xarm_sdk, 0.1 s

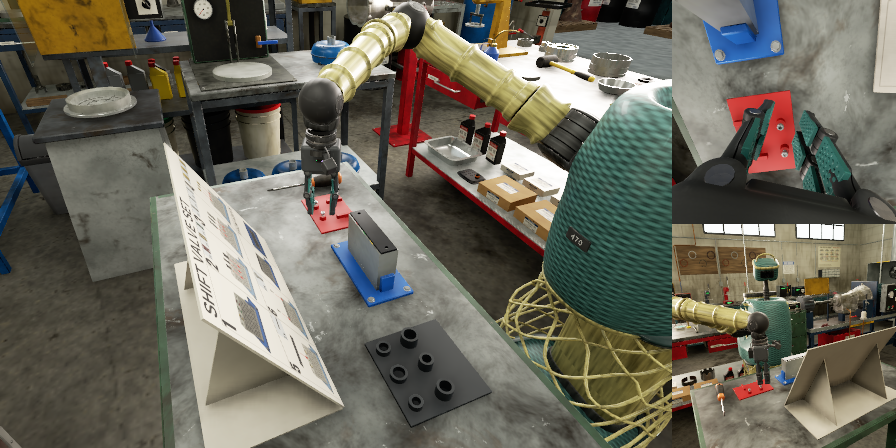R 709 -230 62, 1 2 -100, 96 -30 0, 36. Camera 876 511 554, -21 -78 -59, -97 26 1
arm.set_servo_cartesian([709.2, -230.0, 62.1, 179.9, -1.4, 72.8])
arm.set_gripper_position(273)

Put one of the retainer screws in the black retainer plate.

arm.set_servo_cartesian([708.8, -231.4, 52.0, 179.9, -1.4, 72.7])
arm.set_gripper_position(174)
